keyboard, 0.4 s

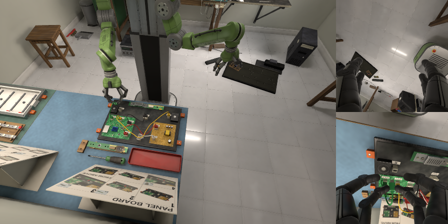R -292 729 559, 1 93 -37, 100 1 4, 44, tips 18 -30 130, 18 30 131, -18 13 145, -18 -13 145. L 366 649 751, 23 96 14, -95 25 -20, 126, tips 18 74 147, 18 -74 147, -18 -74 147, -18 74 147. Base. Camera 825, 1 83 55, 100 -1 0

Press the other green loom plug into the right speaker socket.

R> d11 f25 s1 k11 e9 x1
